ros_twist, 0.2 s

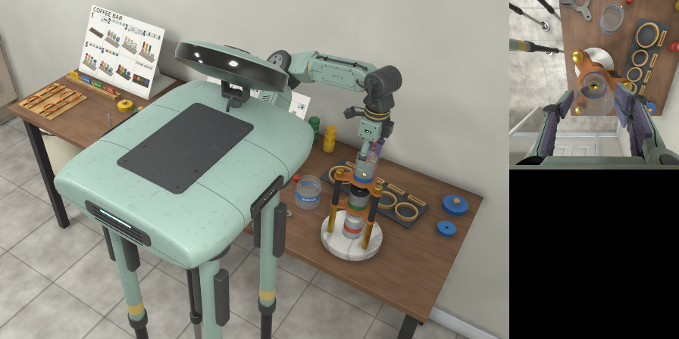R 439 -242 331, 0 -1 -100, 100 0 0, 68. Base. Camera -654 -571 1253, 63 40 -66, 55 -84 2

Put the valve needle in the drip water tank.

twist: {linear: {x: 0.000, y: 0.000, z: 0.045}, angular: {x: 0.00, y: 0.00, z: 0.00}}
gripper: {position: 0.068}
cmd_vel: {linear: {x: 0.000, y: 0.000}, angular: {z: 0.00}}
